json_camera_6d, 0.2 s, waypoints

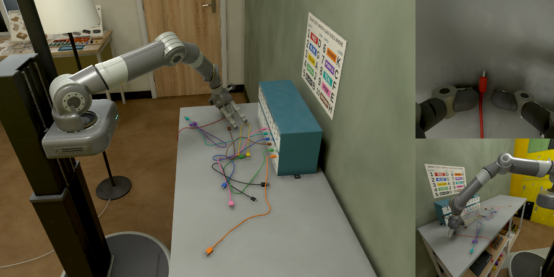R 108 -119 1756, 34 71 62, 49 42 -76, 13, tips 0 -19 158, 30 125 157, 0 17 160, -30 124 157. Base. Camera 893, -5 -83 -55
{"arm": {"position": [0.108, -0.119, 1.756], "rotation": [0.801, -0.561, 0.208, 0.494, 0.422, -0.760], "gripper": 0.013, "thumb": [0.000, -0.019, 0.158], "index": [0.030, 0.125, 0.157], "middle": [0.000, 0.017, 0.160], "ring": [-0.030, 0.124, 0.157]}, "base": [0.000, 0.000, 0.000]}

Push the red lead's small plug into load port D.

{"arm": {"position": [0.105, -0.123, 1.752], "rotation": [0.801, -0.561, 0.208, 0.494, 0.423, -0.760], "gripper": 0.013, "thumb": [0.000, -0.020, 0.158], "index": [0.030, 0.124, 0.157], "middle": [0.000, 0.017, 0.160], "ring": [-0.030, 0.125, 0.157]}, "base": [0.000, 0.000, 0.000]}
